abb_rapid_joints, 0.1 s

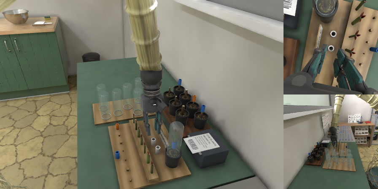R joints 130 22 -3 110 -49 -32 -24, 633 -432 86, -13 -16 -98, -77 64 0, 28. Torso joints 720. Base. Camera 133 -760 644, 66 51 -55, 62 -79 1
MoveAbsJ [130.0,22.5,-2.8,109.6,-48.9,-31.7,-23.7], vmax, fine, tool0;
g_MoveTo 27.8;
Set_torso [720.2];
Set_base [0.0,0.0,0.0];

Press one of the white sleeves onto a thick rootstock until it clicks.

MoveAbsJ [129.8,22.4,-2.8,109.5,-48.9,-31.6,-23.7], vmax, fine, tool0;
